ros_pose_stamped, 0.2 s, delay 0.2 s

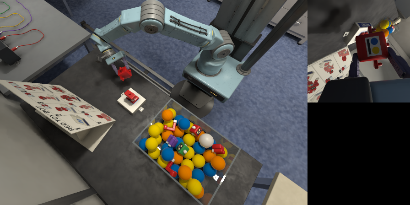R 499 -345 99, 28 80 -53, -71 54 44, 57. Base. Camera 747 112 763, -32 -26 -91, -64 77 1
pose: {position: {x: 0.4995, y: -0.3453, z: 0.0987}, orientation: {x: -0.294, y: 0.824, z: 0.377, w: 0.303}}
gripper: {position: 0.0571}
base: {forward: 0.0000, left: 0.0000, turn_left: 0.000}

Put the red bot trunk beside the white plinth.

pose: {position: {x: 0.4947, y: -0.3745, z: 0.0442}, orientation: {x: -0.214, y: 0.839, z: 0.411, w: 0.285}}
gripper: {position: 0.0475}
base: {forward: 0.0000, left: -0.0002, turn_left: 0.000}
